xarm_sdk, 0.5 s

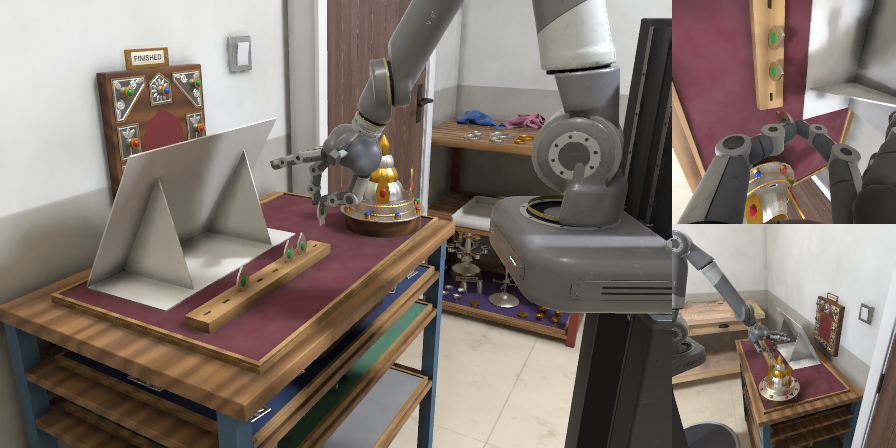R 445 -269 128, 41 -23 -88, 76 -44 47, 0, tips 0 4 168, 30 126 155, 0 22 180, -30 127 155. Base. Camera 409 871 486, 2 -94 -34, -100 -2 0
arm.set_servo_cartesian([445.2, -269.3, 127.7, 151.7, -0.2, 60.1])
arm.set_gripper_position(0)
arm.move_thumb(0.0, 4.0, 168.1)
arm.move_index(30.3, 126.4, 155.1)
arm.move_middle(0.0, 22.2, 180.0)
arm.move_ring(-30.3, 126.5, 155.3)
base.move(0.0, 0.0, 0.0)

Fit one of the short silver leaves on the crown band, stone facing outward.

arm.set_servo_cartesian([357.8, -331.5, 189.3, 151.3, 0.0, 51.1])
arm.move_thumb(0.0, 8.6, 165.9)
arm.move_index(30.3, 125.8, 155.2)
arm.move_middle(0.0, 5.9, 173.9)
arm.move_ring(-30.3, 126.6, 155.4)
base.move(0.2, 0.0, 0.0)
